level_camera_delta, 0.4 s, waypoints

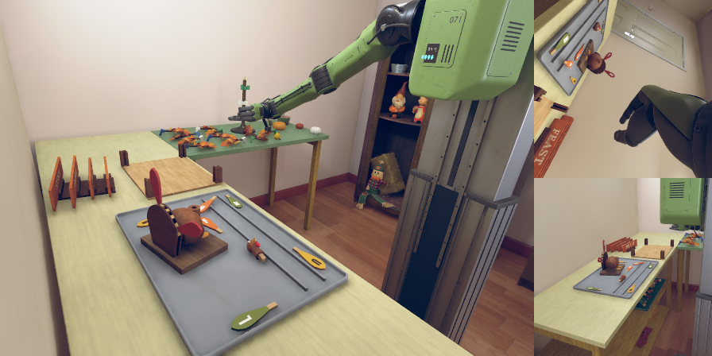R -120 238 1186, -96 13 -23, 21 -18 -96, 7, tips 15 31 125, 15 63 126, 7 44 74, -10 40 66. Base. Camera 495, 2 37 93, 100 -6 0

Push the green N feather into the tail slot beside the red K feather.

R501523500500500500501t500500500i500500500m500500500r500500500 B500500500
